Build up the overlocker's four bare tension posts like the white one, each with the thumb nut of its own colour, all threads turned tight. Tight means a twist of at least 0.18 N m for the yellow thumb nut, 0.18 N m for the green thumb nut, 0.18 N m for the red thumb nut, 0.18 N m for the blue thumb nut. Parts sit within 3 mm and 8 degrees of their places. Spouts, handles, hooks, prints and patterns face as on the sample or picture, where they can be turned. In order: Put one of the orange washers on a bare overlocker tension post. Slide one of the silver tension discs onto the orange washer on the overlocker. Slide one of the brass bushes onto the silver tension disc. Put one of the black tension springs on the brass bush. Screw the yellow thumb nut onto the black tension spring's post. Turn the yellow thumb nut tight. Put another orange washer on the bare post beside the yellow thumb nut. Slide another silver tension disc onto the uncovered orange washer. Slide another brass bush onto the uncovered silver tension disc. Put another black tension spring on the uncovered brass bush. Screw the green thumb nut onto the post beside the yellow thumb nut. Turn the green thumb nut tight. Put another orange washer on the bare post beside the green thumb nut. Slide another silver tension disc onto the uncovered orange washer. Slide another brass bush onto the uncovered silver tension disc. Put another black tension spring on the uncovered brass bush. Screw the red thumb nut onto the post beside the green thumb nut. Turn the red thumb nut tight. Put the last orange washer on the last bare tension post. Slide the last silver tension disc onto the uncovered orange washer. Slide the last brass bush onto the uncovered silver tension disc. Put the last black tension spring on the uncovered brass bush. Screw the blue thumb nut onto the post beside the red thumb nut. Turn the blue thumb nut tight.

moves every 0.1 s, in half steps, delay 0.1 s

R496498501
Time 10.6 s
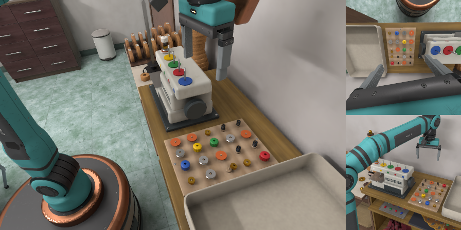C542 R514555355500600500451500587110

R492504503
R485514505500502500500
R474536511500508500500
R461562516500518500500
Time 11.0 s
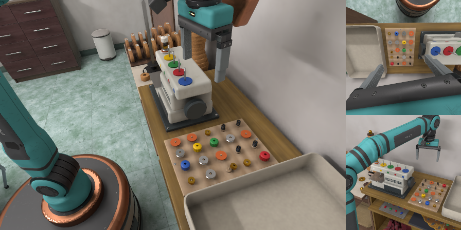C542 R512558356500600500452500588110

R454588521500530500500
R448604521500538500460
R448614521499544498460
R450620520499546498460
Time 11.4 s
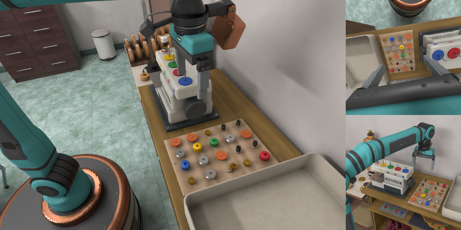C542 R505573359500600500469500595082

R454624519500548500461
R457626517500548500500
R459626517500548500500
R463626515499548498500
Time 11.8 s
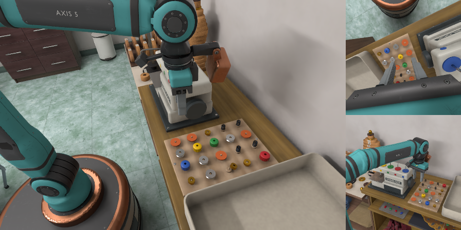C542 R498594362500600500495500600043

R467624514500546500500
R472620510500542500500
R479602507500532500500
R487576505
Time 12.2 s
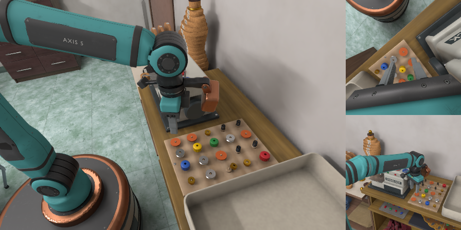C542 R494614364499600500519500598043

R492546503
hold
R498508501
hold
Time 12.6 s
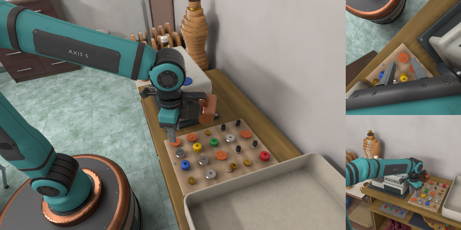C542 R493620364500600500523500597043

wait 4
R496496499
R496494499
hold
hold
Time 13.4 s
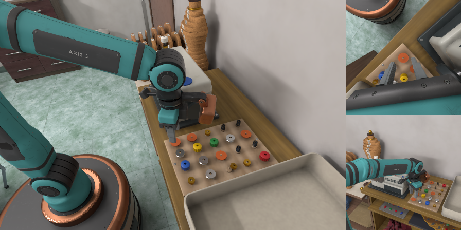C542 R493620364500600500523500597043

hold
R500504500
R500510500
R500522500
R499530498
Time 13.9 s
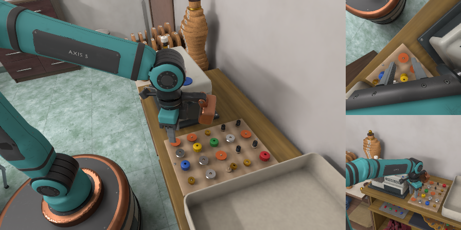C542 R493620364500600500523500597043

R499536498
R497538499
R498530501
R498522501
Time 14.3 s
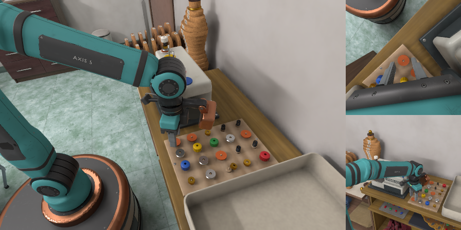C542 R493626364499600500523500597043

hold
hold
hold
R498498501500502500460
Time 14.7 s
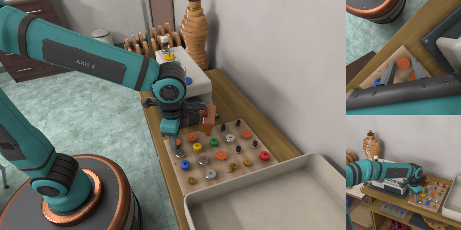C542 R493629364500600500523500597043

R498498501500502500460
R498498501500500500460
hold
hold
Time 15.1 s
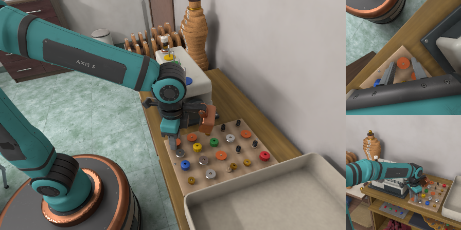C542 R493629364499600500523500597034

R497498499501500497466
R497494499
R497484499
R500464500500500500500
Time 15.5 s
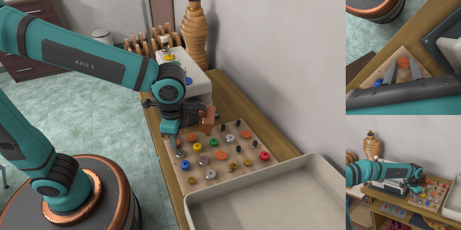C542 R493628364500600500523500597032

R499432496500498500500
R498400494500494500500
R497374499500488500500
R496360508500482500500
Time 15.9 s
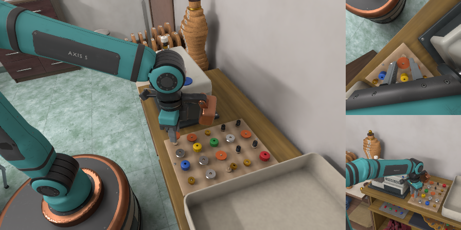C542 R493615363500600500520500598032

R498356524500478500500
R496358542500478500500
R495368563500478500500
R496380582501476502500
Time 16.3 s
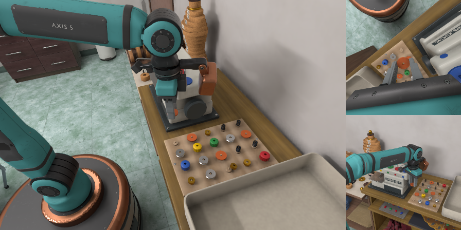C542 R493593369501600500508500600032

R496394601501476502500
R495408617501476502500
R495424627500476500500
R494438636500476500500
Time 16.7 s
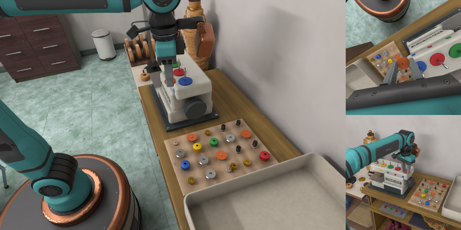C542 R493577386500600499495501600032

R494452642502476499500
R495464646503478501500
R494476649503478501500
R494488649503478501500
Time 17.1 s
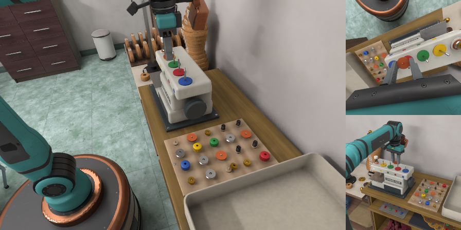C542 R492570409500600499482501598032

R495500644502480499500
R495508634502484499500
R496518606
R497520573500494500500
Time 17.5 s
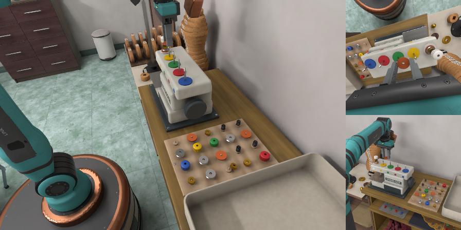C542 R492571430500600499473501596032

R497516539
R498508518
hold
R498500501502500499500
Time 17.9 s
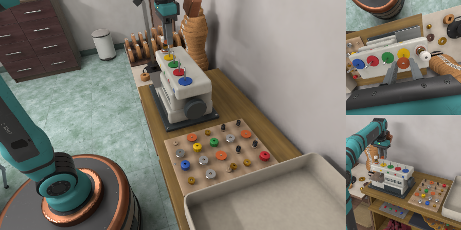C542 R492573435500600499471501596032

hold
hold
hold
R497502499
R497508499
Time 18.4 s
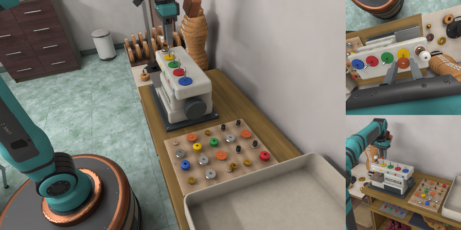C542 R492573435500600500471500596032

R497512499
R497512499
R497512499
R497516499
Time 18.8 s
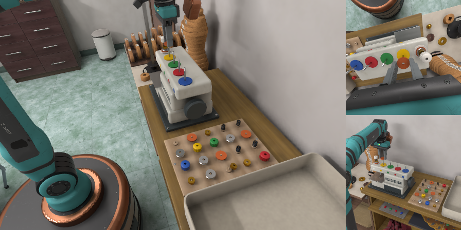C542 R491575435500600500471500596032

R497524499
R497536499
R499544498
R499548498
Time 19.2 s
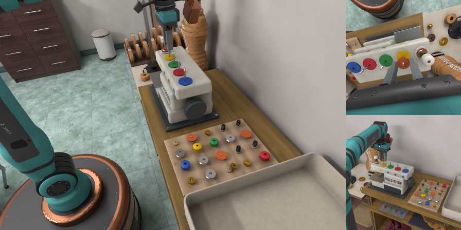C542 R491580435500600500471500596032

R497542499
R497530499
R497518499
R499508498500500500510
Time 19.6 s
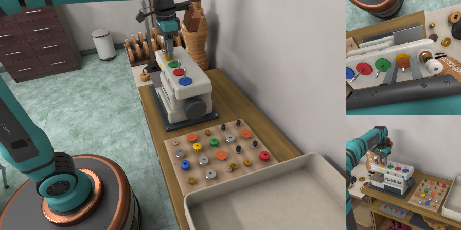C542 R491587435500600500471500596032

R500502500500500500509
hold
hold
hold
hold
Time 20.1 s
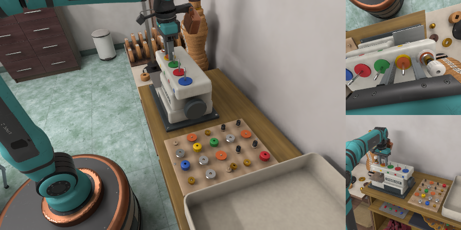C542 R491587435500600500471500596041

R497486499
R497470499
R497440499
R498420494
R500418477
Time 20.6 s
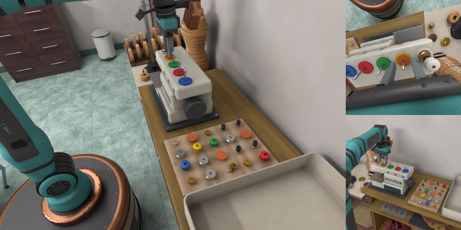C542 R491580435500600500471500596041

R501428451500500500496
R504448416
R506466387
R506484368
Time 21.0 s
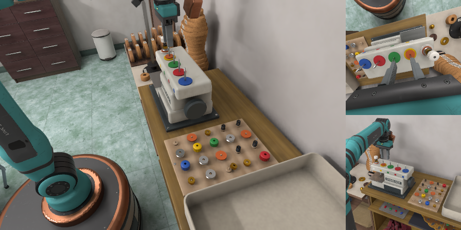C542 R492571424500600500471500596037

R507498361
R507512359
R507524359
R505534362
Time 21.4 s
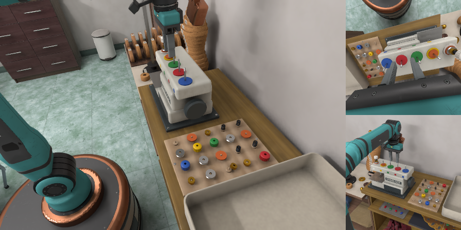C542 R494572402500600501471499596037

R506544364
R507556368
R506564370
R505574377
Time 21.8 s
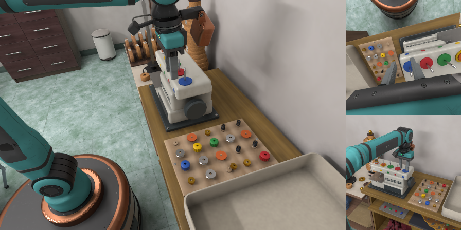C542 R495580381500600501471499596037

R505584383
R504594394
R503604403
R504614416
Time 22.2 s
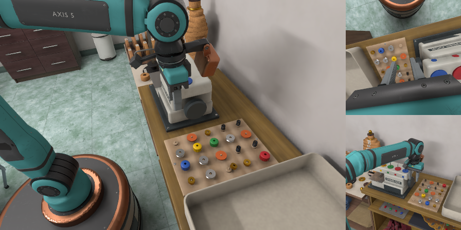C542 R496594363500600501471499596037

R501620427
R501622444
R499618462
R498596477
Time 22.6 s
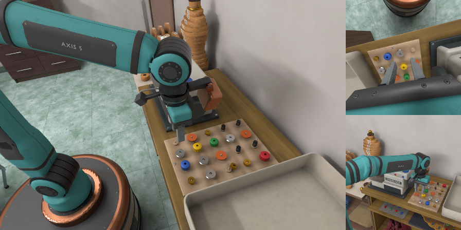C542 R497614353500600500471500596037

R498568490
R499536496
R497516499
hold
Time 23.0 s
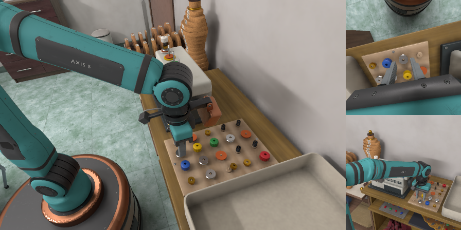C542 R497623352500600500471500596037

hold
R498498501
hold
R498500501
R498504501
R498512501
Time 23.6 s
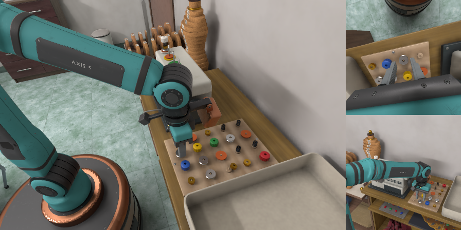C542 R497624352500600500471500596037

R498522501
R498526501
R498524501
R498516501
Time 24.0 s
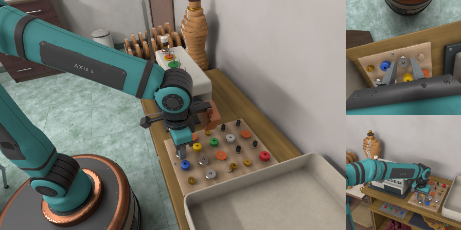C542 R497627352500600500471500596037

hold
hold
hold
R498498501500500500463
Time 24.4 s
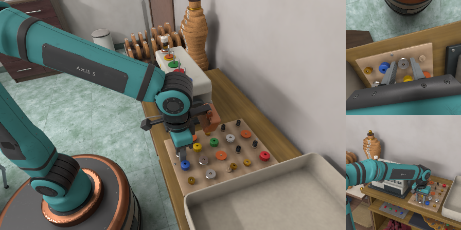C542 R497629352500600500471500596037

hold
hold
hold
R498490501
R498478501
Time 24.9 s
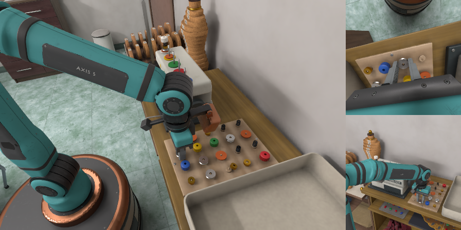C542 R497629352500600500471500596026

R497452503
R496422508
R495396517
R497378527
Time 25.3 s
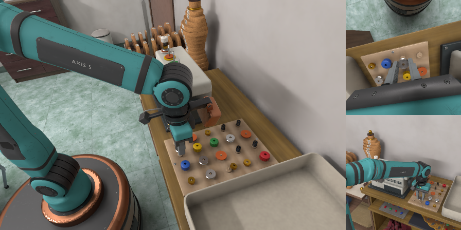C542 R497619353500600500471500596026

R496372542
R494372555
R494378570
R492386584
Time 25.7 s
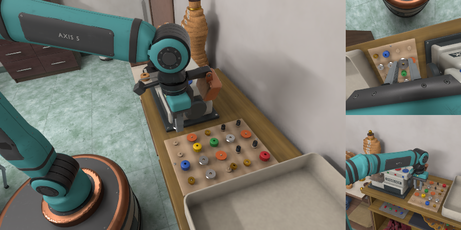C542 R497599361500600500471500596026

R492394594
R491402603
R489414612
R490424619
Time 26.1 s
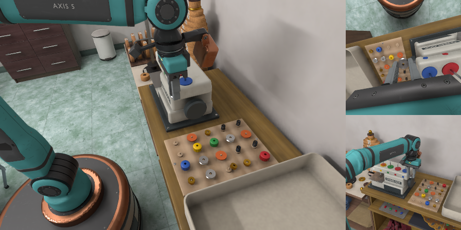C542 R495583377500600499471501596026

R490436625
R489446629
R489456634
R488466638
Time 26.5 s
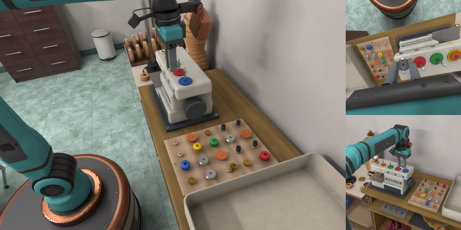C542 R494573397500600499471501596026

R489476640
R490486642
R490496638
R490506631
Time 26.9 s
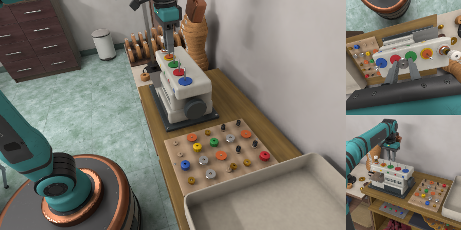C542 R493570419500600499471501596026

R491516610
R494520579
R495518546
R497512522
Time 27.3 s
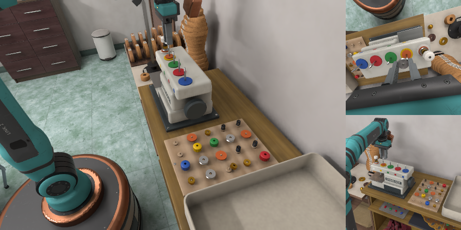C542 R492573434500600499471500596026

hold
hold
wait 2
R499502498
R499506498
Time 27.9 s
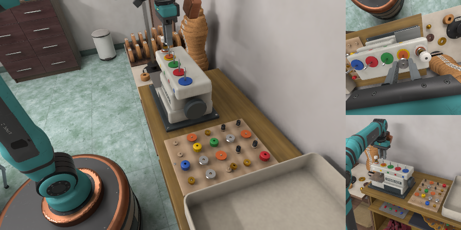C542 R491574435500600500471500596026

R499510498
R497514499
R497522499
R497530499
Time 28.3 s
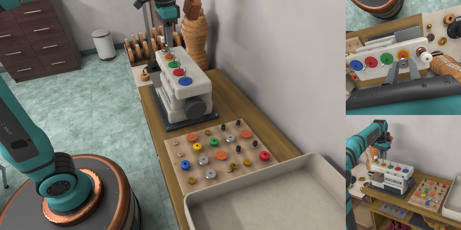C542 R492576435500600500471500596026

R497540499
R497546499
R497542499
R497532499
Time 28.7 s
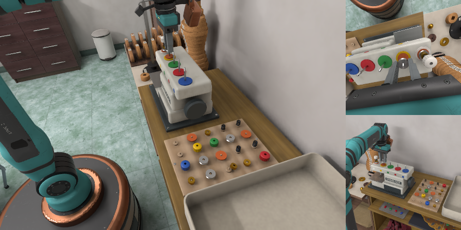C542 R491583435500600500471500596026

R500518500
R499508498500500500510
R499502498500500500508
hold
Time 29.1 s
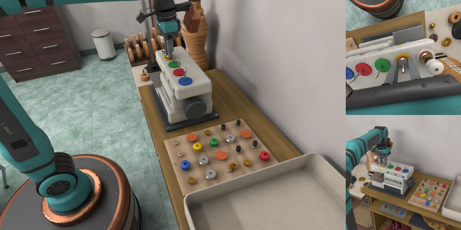C542 R492586435500600500471500596035

hold
R498498501
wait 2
R497484499
R497468499
R499440498
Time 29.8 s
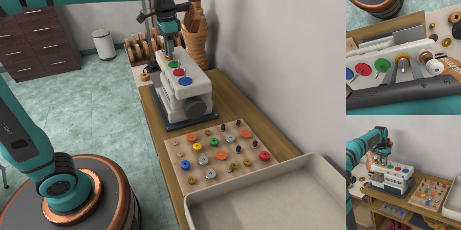C542 R492586435500600500471500596034

R502420493
R511416473
R523426445500498500495
R538446412500496500500
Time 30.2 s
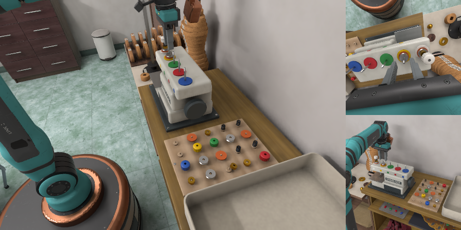C542 R493574433500600500471500596034

R550466391501494502500
R555488376501492502500
R558506373501492502500
R558520371500490500500
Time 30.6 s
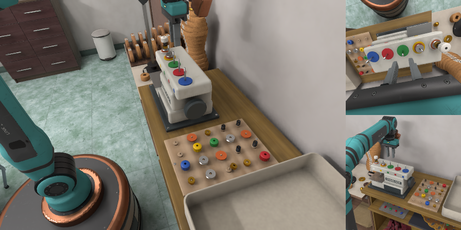C542 R501569416499600501468499595029

R558530371498490501500
R556540373498490501500
R555548376499490503500
R554556378499490503500
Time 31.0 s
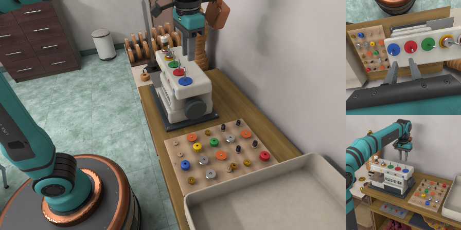C542 R510574396498600501463498593029

R553562381499490503500
R552566384500492500500
R552572385500492500500
R549574389500492500500
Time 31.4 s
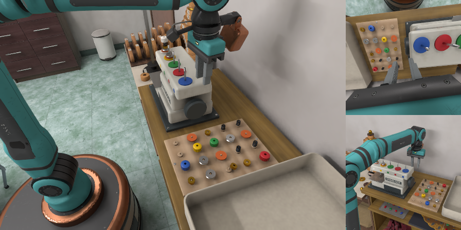C542 R519584377496600501458497591029

R548578391499490503500
R547584394499490503500
R546588396499490503500
R543592402500490500500
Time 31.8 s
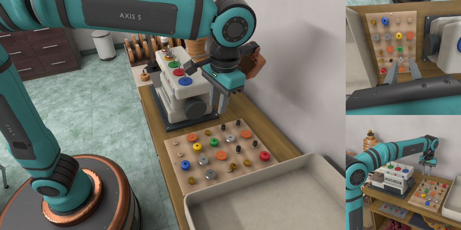C542 R527597359495600501454496589029

R541594407500490500500
R537596414500492500500
R532594425
R521578448
